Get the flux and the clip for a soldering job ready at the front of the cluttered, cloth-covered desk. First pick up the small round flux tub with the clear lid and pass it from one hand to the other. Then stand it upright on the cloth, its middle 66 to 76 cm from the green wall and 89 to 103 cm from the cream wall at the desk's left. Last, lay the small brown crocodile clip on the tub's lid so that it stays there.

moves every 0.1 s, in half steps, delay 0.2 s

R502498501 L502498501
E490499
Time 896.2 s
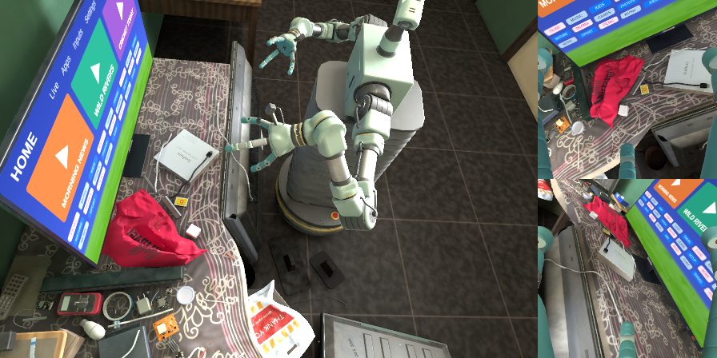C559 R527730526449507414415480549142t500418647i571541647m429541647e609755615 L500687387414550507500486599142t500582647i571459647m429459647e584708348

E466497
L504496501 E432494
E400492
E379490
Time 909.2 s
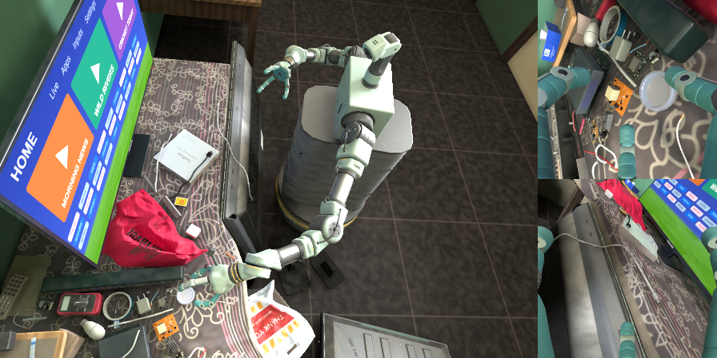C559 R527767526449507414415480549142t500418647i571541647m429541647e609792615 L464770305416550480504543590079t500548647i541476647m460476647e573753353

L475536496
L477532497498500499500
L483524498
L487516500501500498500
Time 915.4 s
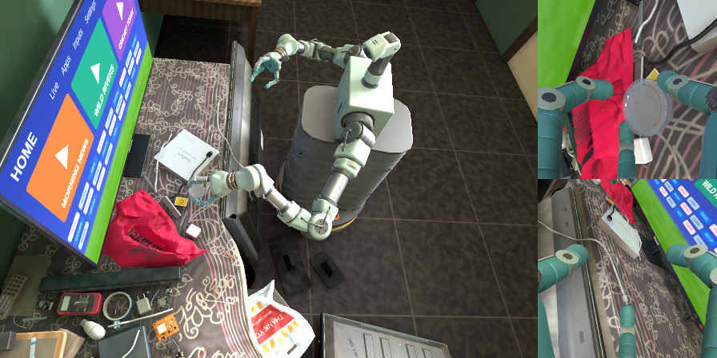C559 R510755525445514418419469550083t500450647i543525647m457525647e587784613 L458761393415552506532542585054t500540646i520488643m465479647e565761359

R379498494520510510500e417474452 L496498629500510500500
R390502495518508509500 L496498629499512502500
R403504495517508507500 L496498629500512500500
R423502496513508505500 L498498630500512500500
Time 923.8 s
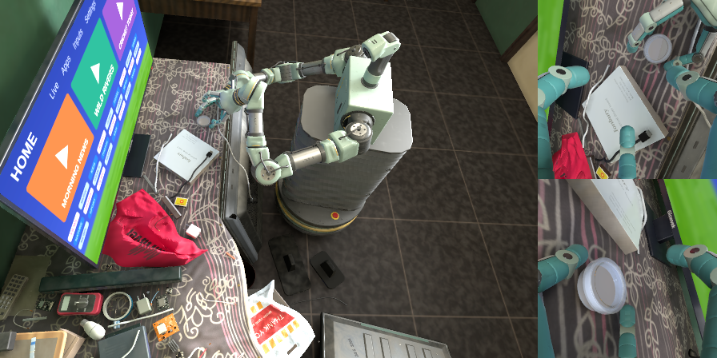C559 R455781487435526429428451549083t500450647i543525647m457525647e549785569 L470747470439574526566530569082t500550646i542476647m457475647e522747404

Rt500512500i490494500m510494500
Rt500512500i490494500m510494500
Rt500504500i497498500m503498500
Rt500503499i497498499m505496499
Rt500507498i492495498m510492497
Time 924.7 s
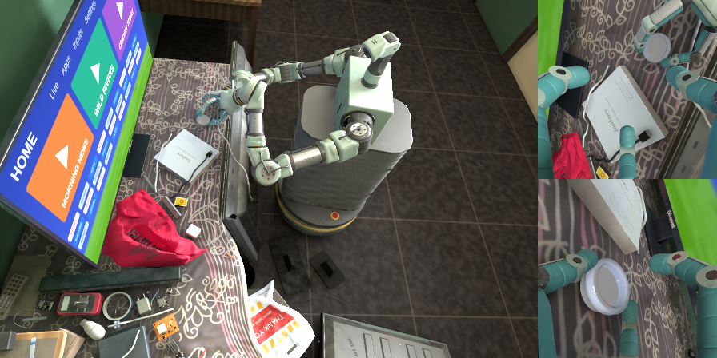C559 R455781487435526429428451548058t500460646i526515645m467523646e549785569 L470747470439574526566530569082t500550646i542476647m457475647e522747404

hold
Ri499500500m511484496
hold
Rm510483496
R504492500 L501500503
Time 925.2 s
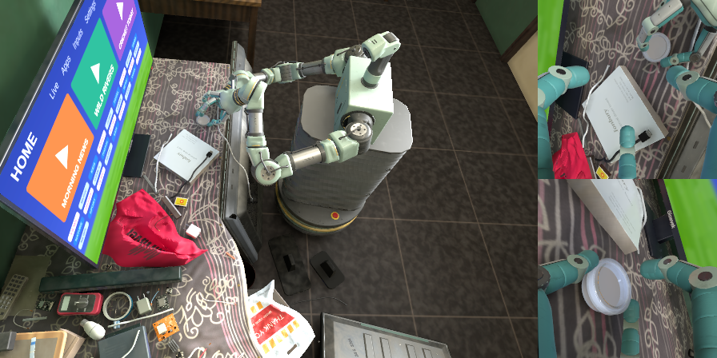C559 R455781487435526429428451548052t500461646i520512643m468524646e549785569 L470747470439574526566530569082t500550646i542476647m457475647e522747404

R509484500 L495508504
R516474499 L489520508
R521468499e499500502 L484532514
R524464497m510482496 L481540519
R526462498 L482542527e499550538
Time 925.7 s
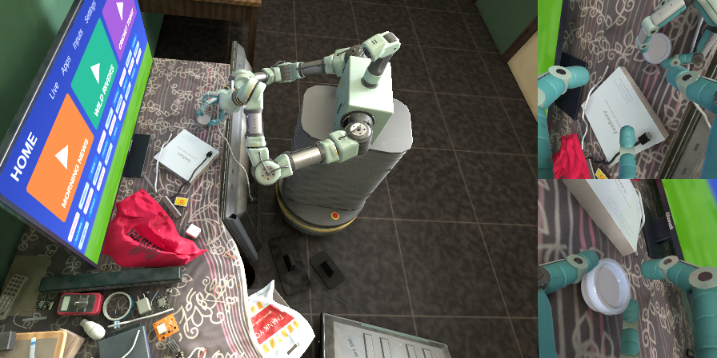C559 R457779487435526429428451549052t500461646i520512643m467523646e549785569 L469749471439574526566530569082t500550646i542476647m457475647e522749405

R526458498 L485538533
R526460498 L490534537
R524464497 L492530537
R522468498 L497526537
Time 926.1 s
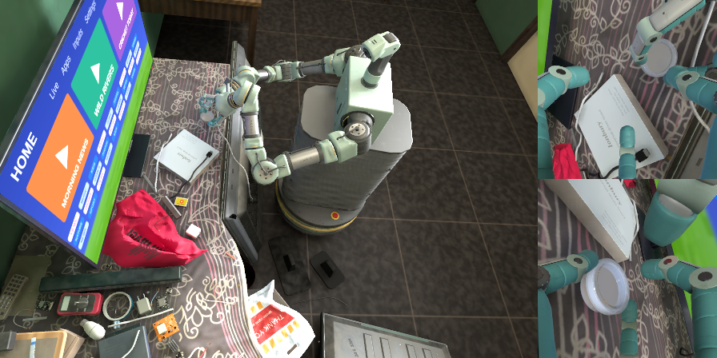C559 R461773487434526429428451549053t500460646i520512643m466522647e549784570 L466757475439575526566529569082t500550646i542476647m457475647e522757410

R519470498 L499518533
R516474499 L501514532
R514478498 L502510526
R513482497 L502506522
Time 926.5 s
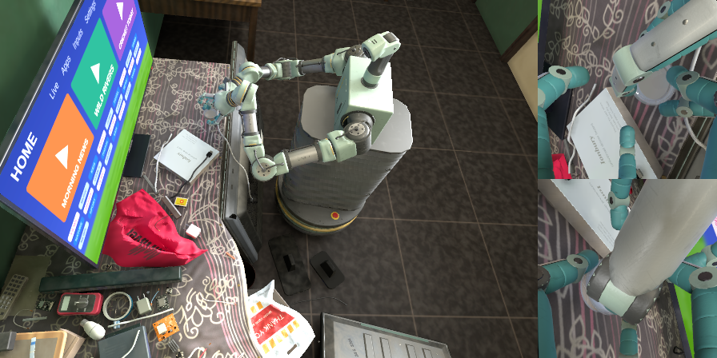C559 R464767486434526429428451549053t500460646i520512643m466522647e549782572 L464762482439574526566530569082t500550646i542476647m457475647e521761416

R510486498 L503502513
R507490499
L504498502
hold
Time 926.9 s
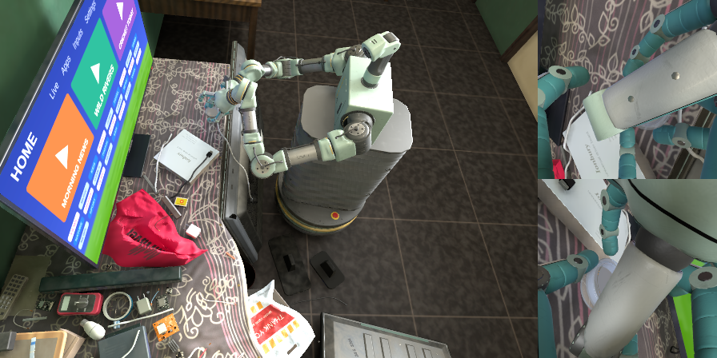C559 R466764486435526429428451549053t500460646i520512643m466522647e548781573 L464764486439574526566530569082t500550646i542476647m457475647e521762419

hold
Rm511482495 Lt500492500i493504500m507504500
Lt500488500i490506500m510506500
Lt500488500i490506500m510506500
Lt500499500i499501500m501501500
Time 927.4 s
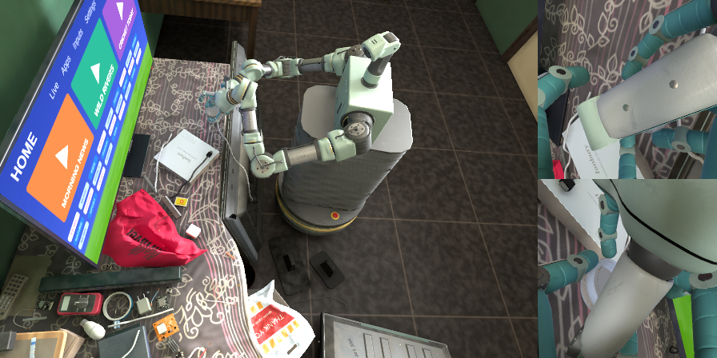C559 R467764486435526429428451549053t500460646i520512643m466522647e548781573 L464764486439574526566530569080t500548647i541476647m458476647e521762419

Lt500497499i497502499m506504498
Lt500493498i492504498m511508497
Lt500489497i488507496m514509496
hold
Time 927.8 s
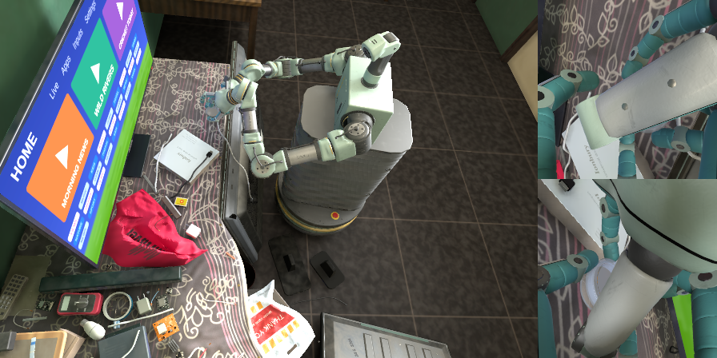C559 R467764486435526429428451549053t500460646i520512643m465522647e548781573 L464764486439574526566530569067t500542647i534481647m463478647e521762419

Lt500486497i492505497m514511496
Li496503499m513512496
Lm513513496
hold
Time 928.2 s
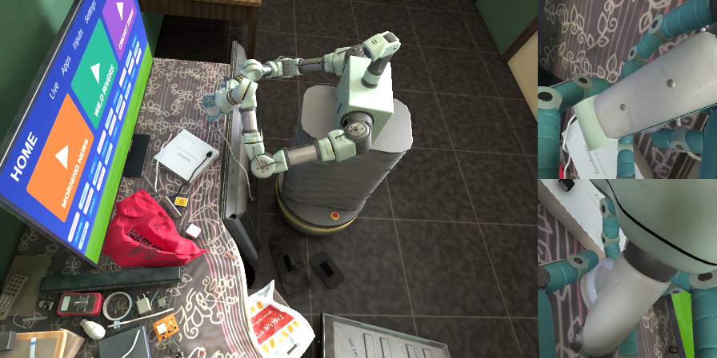C559 R467764486434526429428451549053t500460646i520512643m465522647e548781573 L464764486439574526566530569055t500540646i522487643m466478646e521762419

hold
Rt500490501i497498501m493504501
Rt500488501
Rt500488501m493504501 Lm512515496
Rt500491500i497498501m494503500
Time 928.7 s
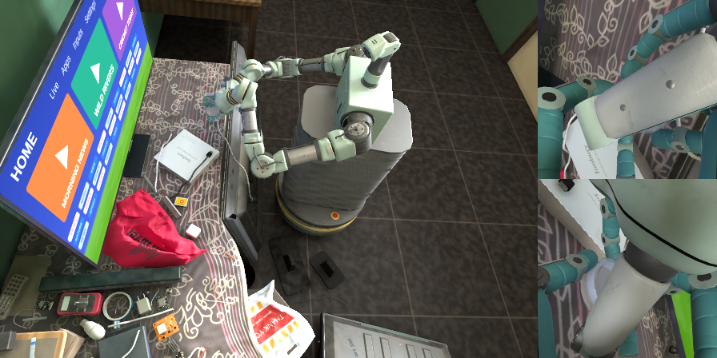C559 R467764486434526429428451549056t500457647i519511643m463523647e548781573 L464764486438574526565530569053t500540646i520489642m467477646e521762419

R502496501t500497499i497498501m496502499
Rt500501499m498500499
Ri499499501 Lm511517496
Ri501500502
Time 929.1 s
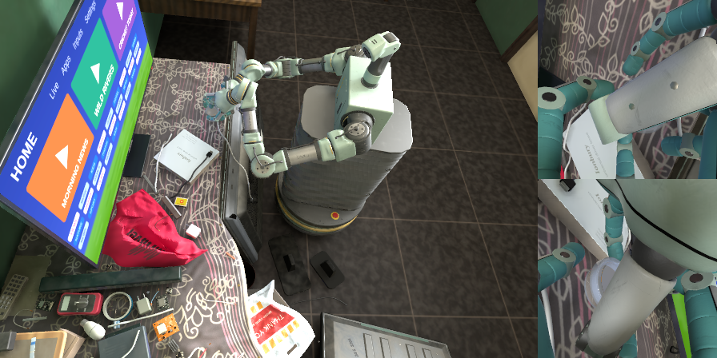C559 R467764486435526429428451548065t500447647i516509645m457527647e548781573 L464764486438574526565530569052t500539646i520489642m467477646e521762419

Rt500501500i501501502m500499500
Ri501501501
hold
hold
R514494521
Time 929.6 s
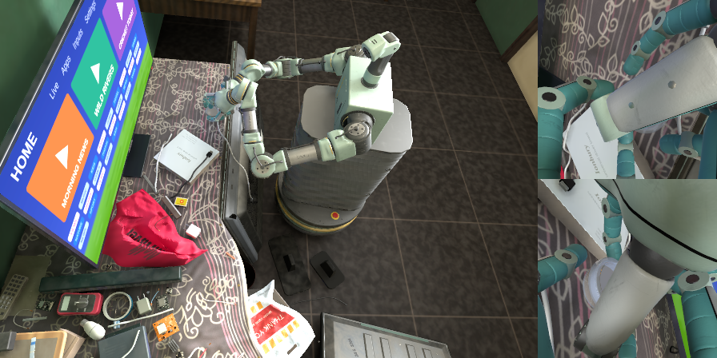C559 R467764486435526429428451549064t500449647i516509647m456525647e548781573 L464764486439574526566530569053t500539646i520489642m466477646e521762419

R529490544
R543484569
R550480582e539502572 L503496499
R553480588 L506496480500496500500m511517496
R552482586 L507496456500492500500
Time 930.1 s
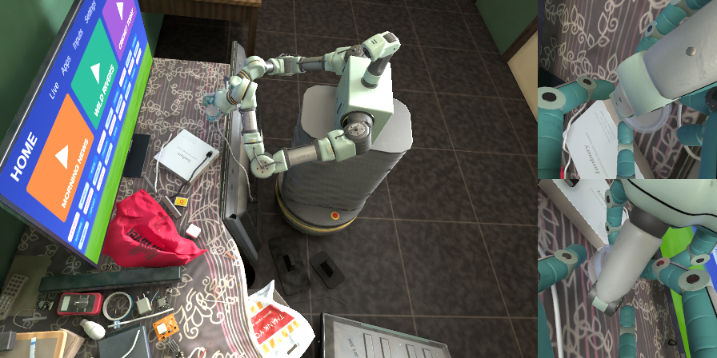C559 R471763493434526429428451549064t500449647i516510647m456525647e551781579 L464764486439574526566530569053t500539646i520489642m466477646e521762419

R545484573 L508496428500488500500e514506451
R537486555 L511498409500486500500
R522492532 L513498392500482500500
L514498381500480500500
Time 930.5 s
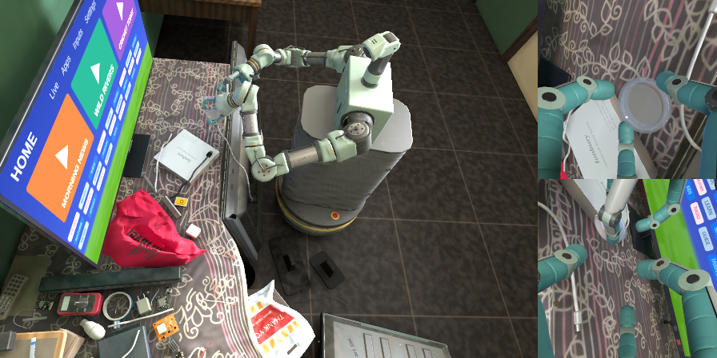C559 R480760509434526429428451549064t500449647i516510647m456525647e560780594 L465764480437574524563530572053t500539646i520489642m465478647e522762414

L513496374500478500500e539498412
L514498372500478500500e544500415
L514498372500478500500e548498417
L514498372498478499500e551496418
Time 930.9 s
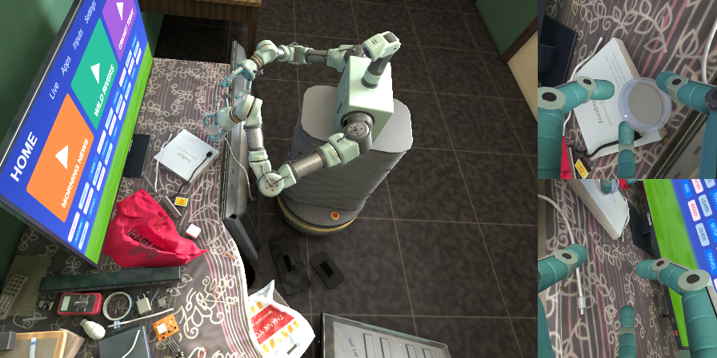C559 R482759513435526429428451549064t500449647i516510647m456525647e563780597 L467764458435574516553530579053t500539646i520489642m465478647e528762397

L514498372498478499500e555496425
L514496372500478500500e557494428
L514498372500478500500e560494432
L514498372500478500500e564492434
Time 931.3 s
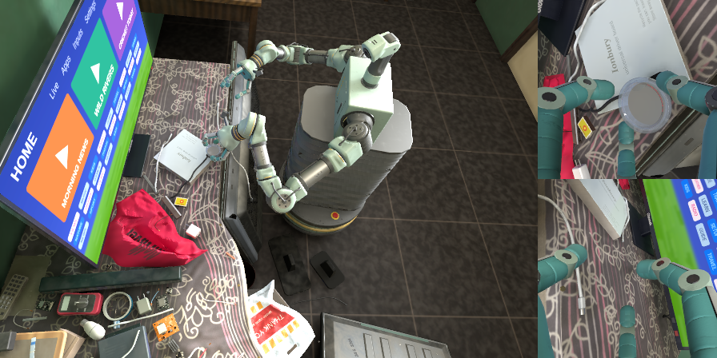C559 R482759512435526429428451549064t500449647i516510647m456525647e563780597 L469764434433574507542530586053t500539646i520489642m465478647e538761382

L513496374500478500500e562490442
L515496375500478500500e562488446
L515498375498478499500e562488449
L513498374498478499500e560484454
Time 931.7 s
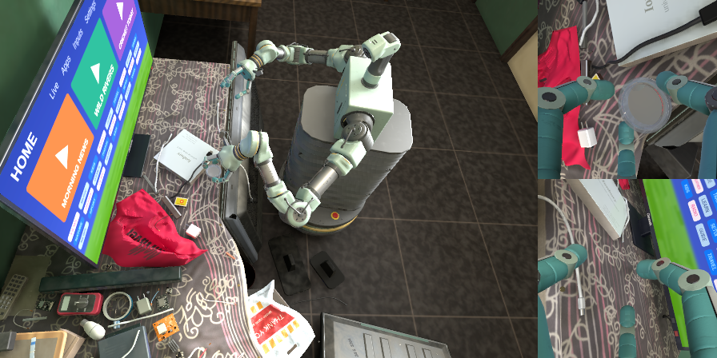C559 R482759512435526429428451548064t500449647i516510647m456525647e563780597 L472764407433574496528529591053t500539646i520489642m465478647e553759366

L513496374500478500500e561480457
L513496374500478500500e558480462
L515496375500478500500e553476467
L515496375497478501500e548480473
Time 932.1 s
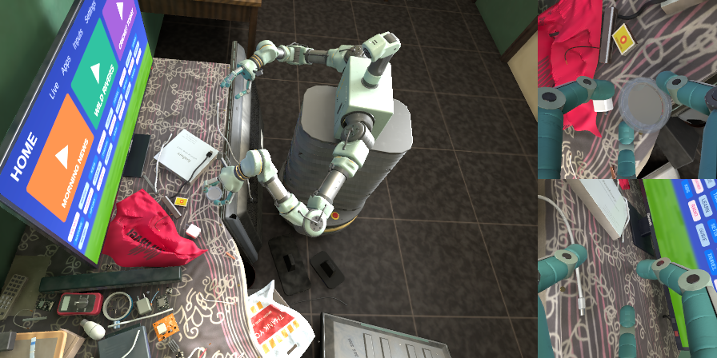C559 R482759512435526429428451548064t500449647i516510647m456525647e563780597 L474765386434575488517529594053t500539646i520489642m465478647e562756359

L514496372497478501500e544476476
L513498374500478500500e540478480
L513496374500478500500
L515496375500478500500m511517496
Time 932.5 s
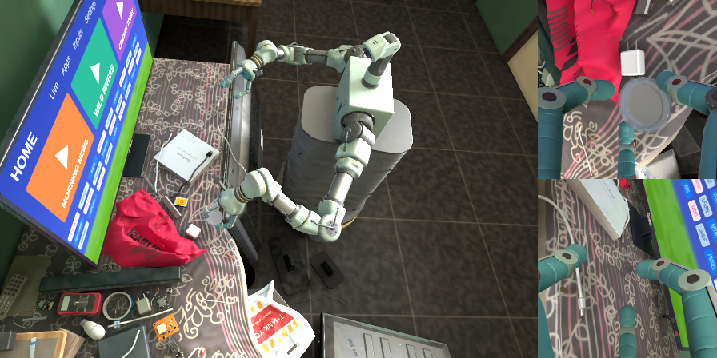C559 R482759512435526429428451548064t500449647i516510647m456525647e563780597 L476765362437574479503530595053t500539646i520489642m465478647e573751353

L515496375497478501500
L516498373499478502500
L515498375500478500500
L515496375500478500500
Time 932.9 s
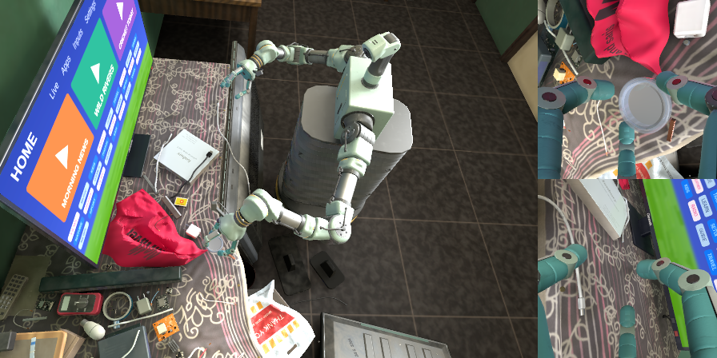C559 R482759512435526429428451548064t500449647i516510647m456525647e563780597 L478764338440575470490530595053t500539646i520489642m464479647e578746350

L514496377498478499500
L513498379497478501500
L513500383497478501500
L512504394499480502500
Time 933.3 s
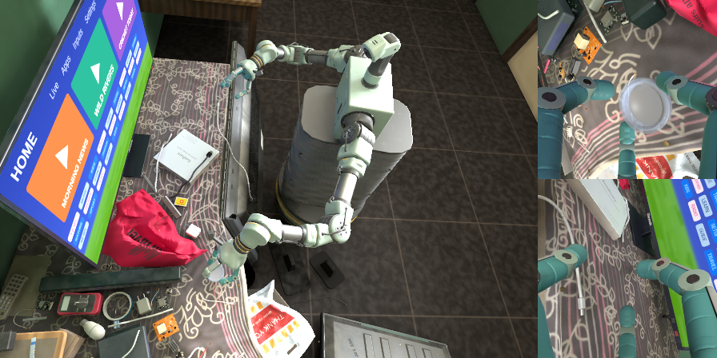C559 R482759512435526429428451548064t500449647i516510647m456525647e563780597 L481765311446575462475529592053t500539646i520489642m464479647e575747351

L510518411500484500500
L508534428498488499500
L506548449
L504554471
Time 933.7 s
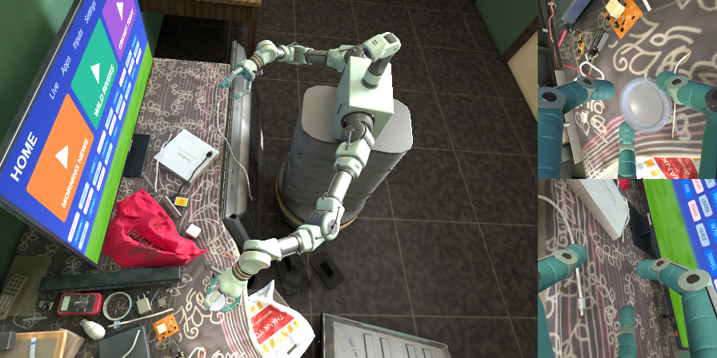C559 R482759512435526429428451549064t500449647i516510647m456525647e563780597 L483766292450575456465529589053t500539646i520489642m464479647e568747354

L505552487
L504546497
L502536501
L503526504
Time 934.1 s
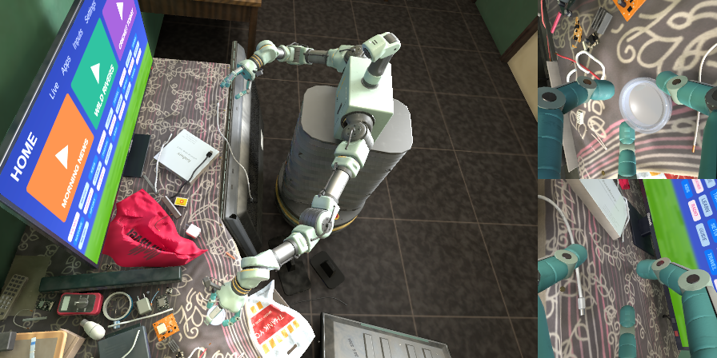C559 R482759512435526429428451549064t500449647i516510647m456525647e563780597 L483777285452575454463530588053t500539646i520489642m464479647e565748356

L503514504
hold
hold
hold
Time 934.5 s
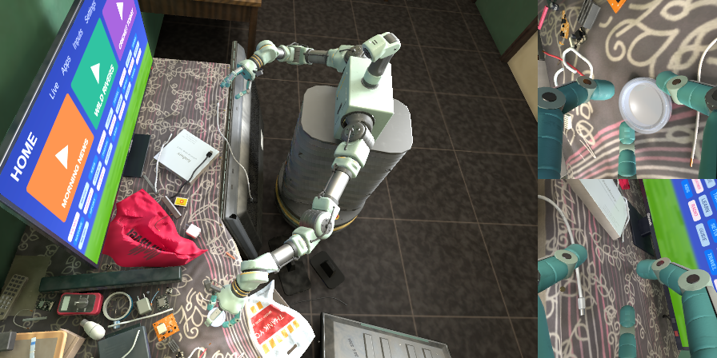C559 R482759512435526429428451548064t500449647i516510647m456525647e563780597 L483783285451574454463530588053t500539646i520489642m464479647e565751356

Lt500491498m511510497
Lt500497499m503504499
Lt500501500i501500500m499500500
Lt500502500i502499500m497500500
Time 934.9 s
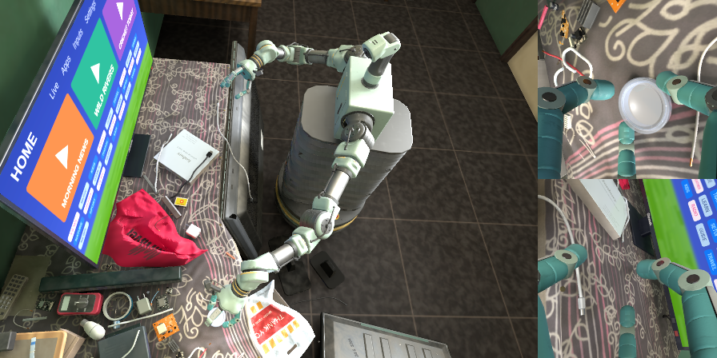C559 R482759512435526429428451549064t500449647i516510647m456525647e563780597 L483783285452574454463530588053t500539646i520489642m465478647e565751356

Lt500503500i503498500m496500500
Lt500504500i504497500m495499500
Lt500510500i517490503m490496500
Lt500507501i518489504m494497500
Lt500504500i516491503m498499500
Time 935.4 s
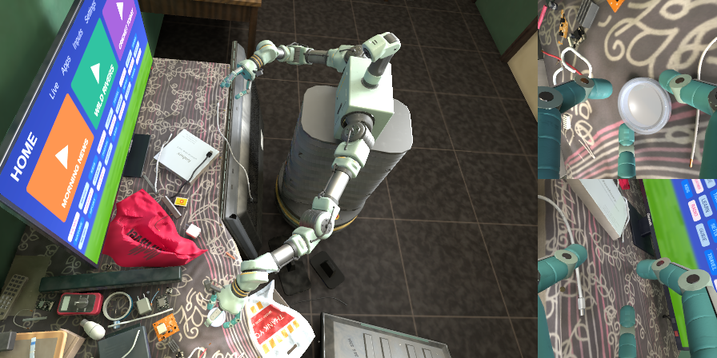C559 R482759512435526429428451548064t500449647i516510647m456525647e563780597 L483783285452575454463530588060t500543646i523487642m461477647e565751356

Li509495501m501501500
L504492502
L508478506i502498500m501501500
L513462514
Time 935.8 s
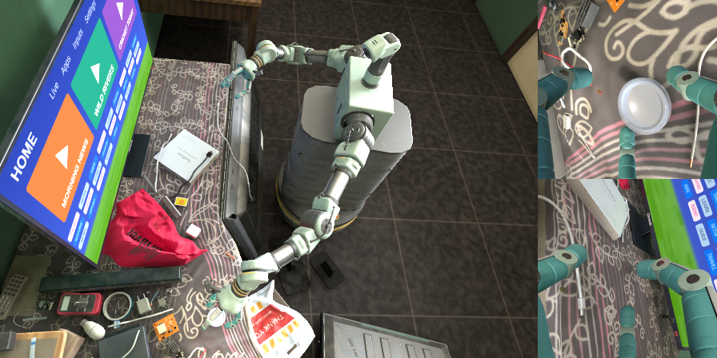C559 R482759512435526429428451548064t500449647i516510647m456525647e563780597 L483783285452575454463530588082t500550646i541477646m456474647e565751356

L519448524500502500500
L521444533500506500500
L523454539500518500500
L523468543500530500500
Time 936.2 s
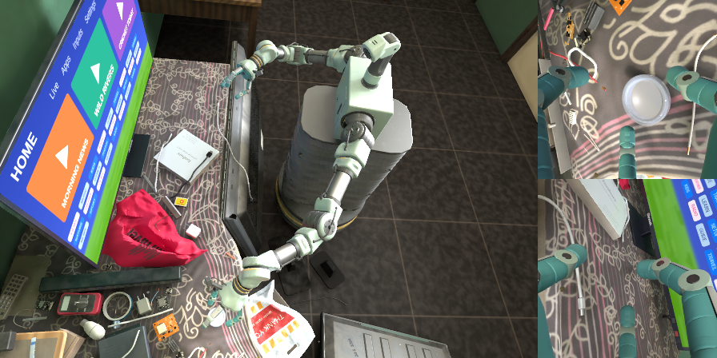C559 R482759512435526429428451548064t500449647i516510647m456525647e563780597 L485778286451574454463530588083t500549646i542475646m457475647e569750354

L523480546499540497500e558484478
L522486550499542497500e547494484
L519490550499542497500e533512492
L520492549501542498500e523526499
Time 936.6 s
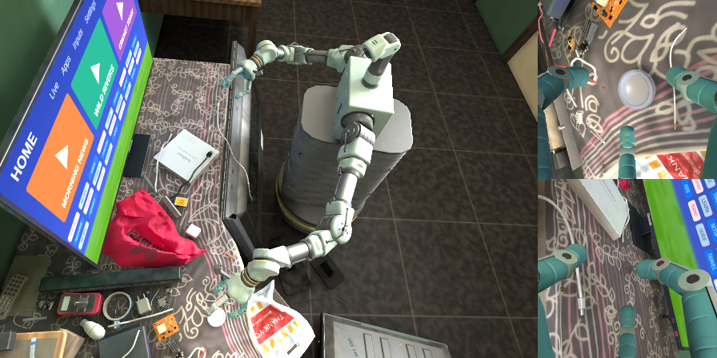C559 R482759512435526429428451548064t500449647i516510647m456525647e563780597 L488771294445574462478531593083t500549646i542475646m457475647e580746350

L522490550501542498500e515530501
L522490550500542500500e512530502
L522488550498542499500
L520490549498542499500
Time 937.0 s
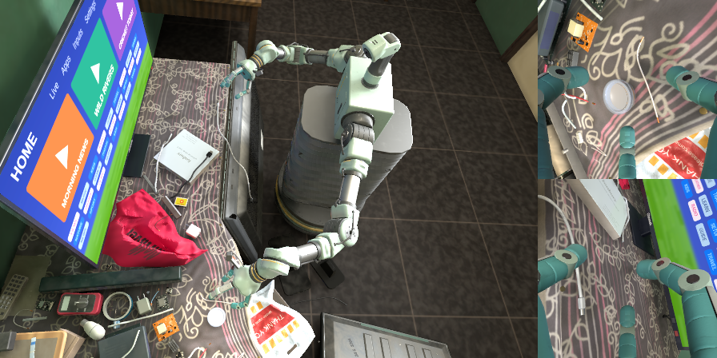C559 R482759512435526429428451548064t500449647i516510647m456525647e563780597 L491770305437575480507531595083t500549646i542475646m457475647e586752349

L518490548499540497500
L516490547499538497500
L516490542499536497500
L515492537499532497500
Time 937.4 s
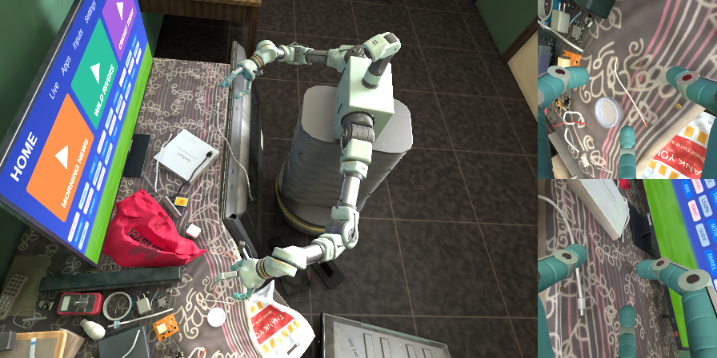C559 R482759512435526429428451548064t500449647i516510647m456525647e563780597 L494769313435576494529532590083t500549646i542475646m457475647e587754349

L514494530501526498500
L510492523500520500500
hold
hold
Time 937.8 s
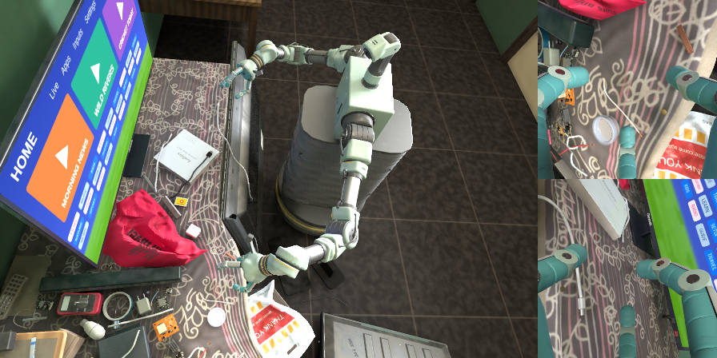C559 R482759512435526429428451548064t500449647i516510647m456525647e563780597 L496768320436577507548532582083t500549646i542475646m457475647e587754349

hold
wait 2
Lt500505502i505498502m496498501
Lt500515503i514492503m487493502
Lt500525502i520488502m479488501
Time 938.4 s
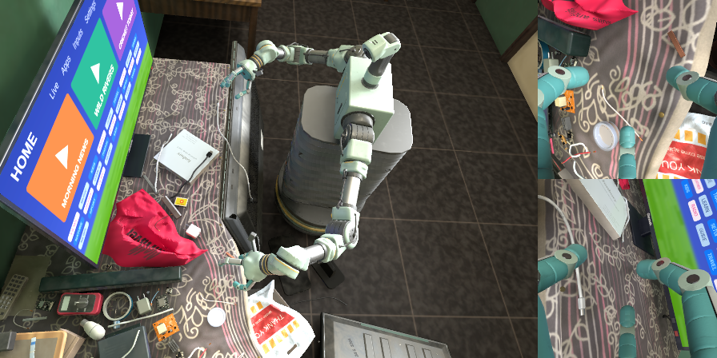C559 R482759512435526429428451549064t500449647i516510647m456525647e563780597 L497768321436577510552532579083t500550646i542475646m457475647e587754349

Lt500526499i522487499m478487499
Lt500517498i517490498m483490498
Lt500509498
Li504498499
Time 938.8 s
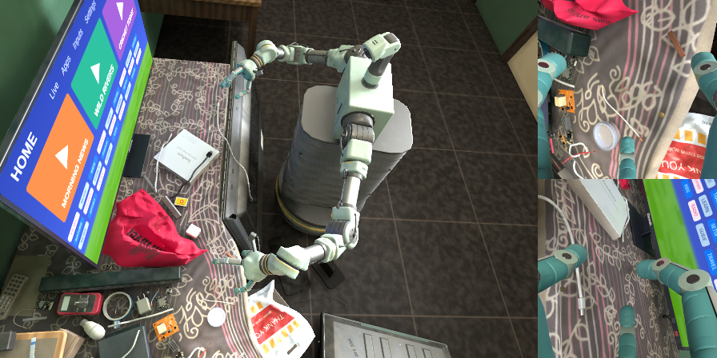C559 R482759512435526429428451549064t500449647i516510647m456525647e563780597 L497768321436577510552532579135t500577648i565462648m435463648e587754349

hold
L504498505t500495500i496503500m504502500
L504500509t500487500i489506500m511506500
L506504514
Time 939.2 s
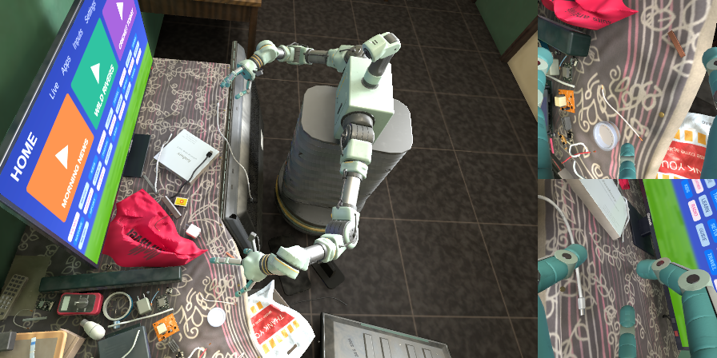C559 R482759512435526429428451549064t500449647i516510647m456525647e563780597 L497768321436577510552532579142t500582647i571459647m429459647e587754349

L507508517t500491499i492505499m509505499
L509512522t500494499i492505499m509505499
L509514525t500495500i491505500m509506500
L509514527t500495500i490506500m510506500
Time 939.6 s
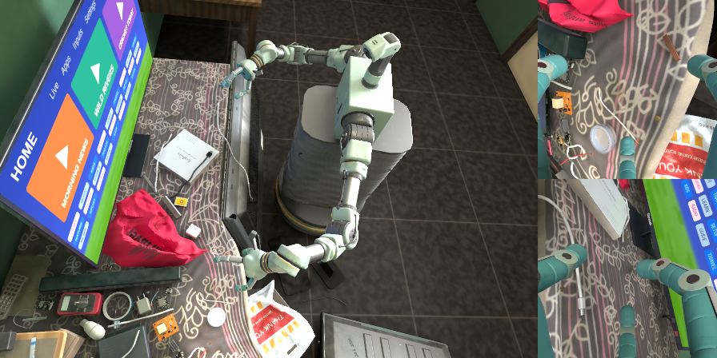C559 R482759512435526429428451549064t500449647i516510647m456525647e563780597 L497769324437577510552532579120t500568647i559466647m441466647e588756349

L510514528t500494500i490506500m511506500
L509514530t500492500i490506500m510506500
L510514528t500492500i490506500m510506500
L509512525t500492500i490506497m510506496
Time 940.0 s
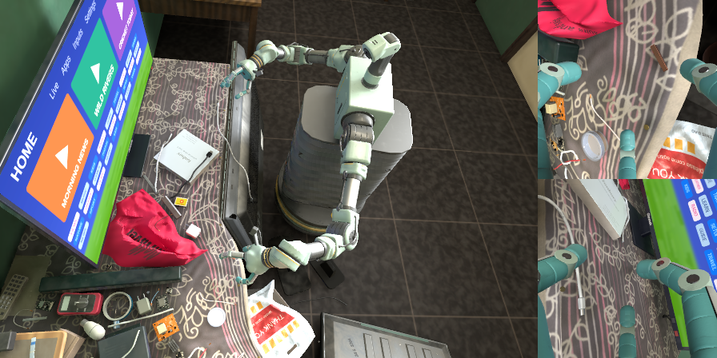C559 R482759512435526429428451548064t500449647i516510647m456525647e563780597 L499773328436576510551532579098t500561647i548473647m453473647e590762350

L509512522t500492500i490506493m510506492
L507510522t500491500i490506489m511506488
L506510519t500491499i489506488m511506489
L506508519t500488493i490506492m510506493
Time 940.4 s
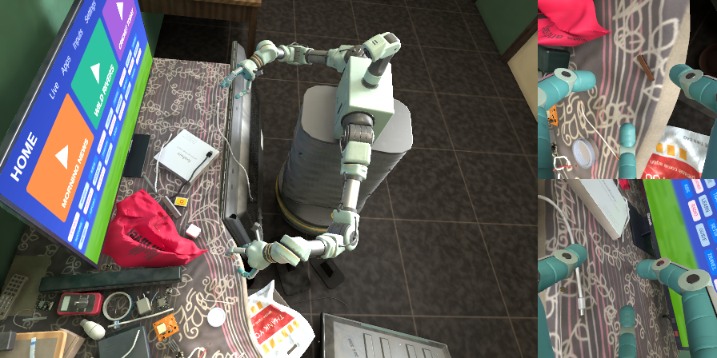C559 R482759512435526429428451548064t500449647i516510647m456525647e563780597 L500776333436577510552532579071t500551647i535480642m466480641e592766352

L507506517t500488490i490505496m509505497
L506506514t500487488i497502499m504502499
L505504512t500489492i496502500m503502500
L503502511t500491495
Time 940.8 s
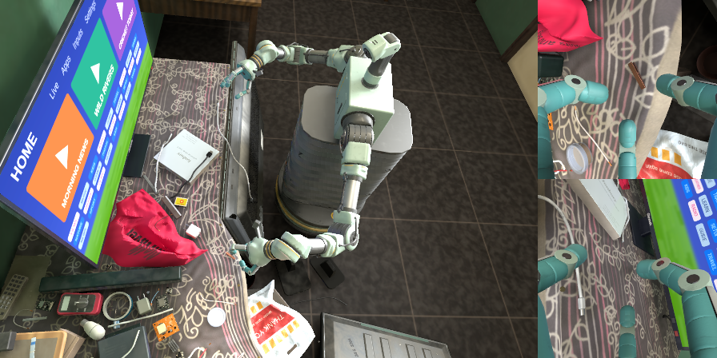C559 R482759512435526429428451548064t500449647i516510647m456525647e563780597 L501778336436576510552532579043t500537639i523487633m478487633e593769353

L503500508t500494498i498501500
Lt500498501
Lt500505502i496502498m504502498
Lt500498500i499500500m501500500
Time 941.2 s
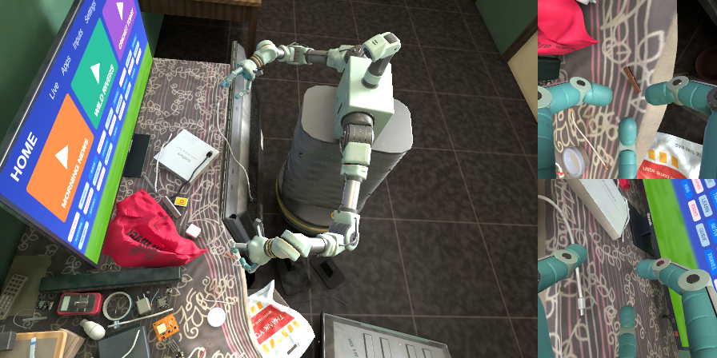C559 R482759512435526429428451548064t500449647i516510647m456525647e563780597 L501779337436576510552532579033t500526632i521488633m479488633e594771353

hold
L501498503i502499501
L487504504500498500500
L471512508500496500500i501500500m499500500e475502505
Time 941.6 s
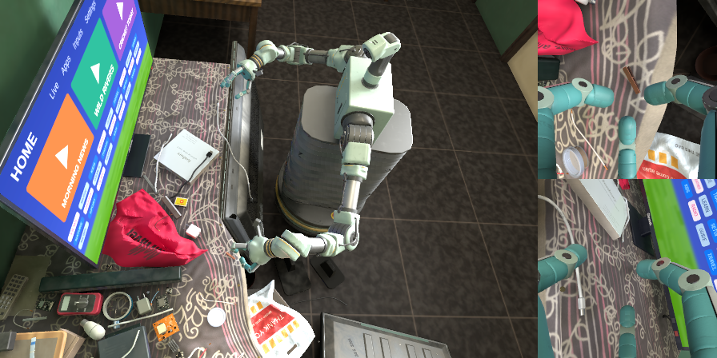C559 R482759512435526429428451548064t500449647i516510647m456525647e563780597 L501779337436577510552532579030t500525633i519488632m481489632e594771353

L461520509500496500500
L461524509500496500500
L471528508
L484528505
